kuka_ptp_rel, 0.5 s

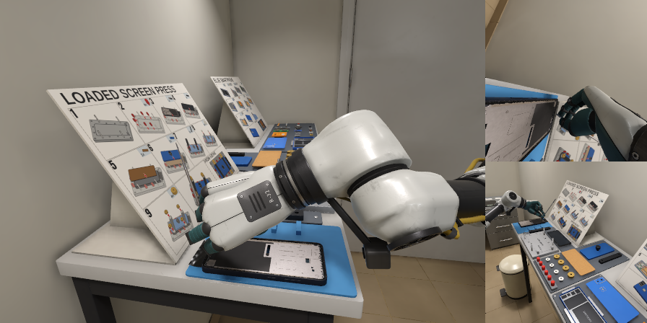R joints 33 23 75 -18 -54 -22, 607 -543 33, 7 -81 -59, 100 9 0, 0, tips 15 41 124, 24 52 125, 6 52 124, -10 43 56, -22 42 51. Torso joints 272. Base. Camera 731 -255 240, -51 -80 -31, -83 55 -6

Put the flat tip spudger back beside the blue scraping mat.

PTP_REL {A1 -7.95, A2 10.19, A3 9.11, A4 27.18, A5 7.15, A6 -18.48}
